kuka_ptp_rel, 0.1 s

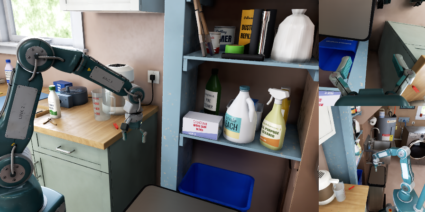R joints 47 12 112 0 57 -47, 317 -314 990, 0 0 -100, 0 100 0, 70. Base. Camera -552 -619 1459, 92 22 -33, 23 -97 2

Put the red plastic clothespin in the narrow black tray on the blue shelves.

SET_base({forward 23.8, left -8.2, turn_left 0.98})
